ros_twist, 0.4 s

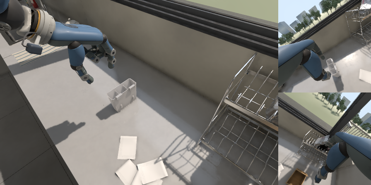R 728 -134 1346, 0 0 -100, 100 0 0, 154, tips 26 -17 196, 37 167 199, 7 168 200, -22 168 194. L 698 457 1135, 9 -1 -100, -100 1 -9, 47, tips 27 -24 198, 27 -123 200, 11 -70 120, -18 -64 107. Camera 503 -9 1523, 42 52 -74, 73 -68 -7

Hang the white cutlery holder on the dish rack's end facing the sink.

right_twist: {linear: {x: 0.000, y: 0.000, z: 0.000}, angular: {x: 0.00, y: 0.00, z: 0.00}}
right_gripper: {position: 0.154}
right_thumb: {thumb_x: 0.000, thumb_y: 0.000, thumb_z: 0.000}
right_index: {index_x: 0.000, index_y: 0.000, index_z: 0.000}
right_middle: {middle_x: 0.000, middle_y: 0.000, middle_z: 0.000}
right_ring: {ring_x: 0.000, ring_y: 0.000, ring_z: 0.000}
left_twist: {linear: {x: 0.040, y: 0.017, z: -0.200}, angular: {x: -0.01, y: -0.03, z: 0.01}}
left_gripper: {position: 0.035}
left_thumb: {thumb_x: 0.000, thumb_y: -0.018, thumb_z: -0.001}
left_index: {index_x: 0.000, index_y: 0.012, index_z: -0.002}
left_middle: {middle_x: 0.000, middle_y: 0.000, middle_z: -0.006}
left_ring: {ring_x: -0.001, ring_y: -0.002, ring_z: -0.005}
